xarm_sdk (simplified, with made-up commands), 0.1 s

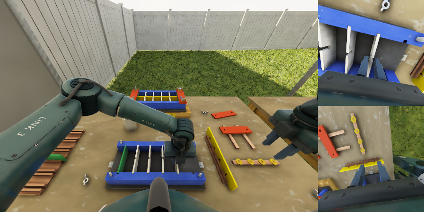R 298 -366 217, 1 0 -100, -100 0 -1, 36. L 329 -76 62, 0 0 -100, -1 -100 0, 17. Base. Head 0 38. Camera 116 0 533, 79 0 -62, 0 -100 0
right.set_servo_cartesian([298.0, -366.1, 216.6, -179.4, 0.2, -90.3])
right.set_gripper_position(279)
left.set_servo_cartesian([329.0, -76.4, 62.0, 179.9, 0.0, -0.5])
left.set_gripper_position(132)
base.move(0.0, 0.0, 0.0)
head.move(0.0, 38.0)

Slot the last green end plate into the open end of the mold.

right.set_servo_cartesian([298.0, -366.3, 216.7, -179.4, 0.2, -90.3])
left.set_servo_cartesian([329.0, -75.4, 66.0, 179.9, 0.1, -0.5])
base.move(-0.1, 0.0, 0.0)
